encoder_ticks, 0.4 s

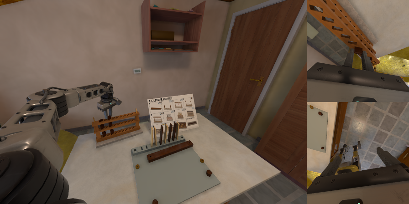R joints 122 58 -87 120 -59 107 -113, 320 -220 411, 0 0 -100, 0 -100 0, 110. L joints 95 78 -103 56 -94 82 -101, 382 675 202, -2 17 -98, -98 -18 -1, 24. Torso joints 477. Base. Head 39 25. Camera 111 58 584, 70 57 -42, 63 -78 0
3441,2707,1058,3408,1377,3265,760,110,3132,2935,877,2680,973,2979,893,24,477,0,0,2048,2492,2331

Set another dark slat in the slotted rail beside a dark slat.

3441,2706,1058,3407,1377,3265,760,110,3107,2933,872,2676,986,2952,895,17,477,0,0,2048,2492,2332
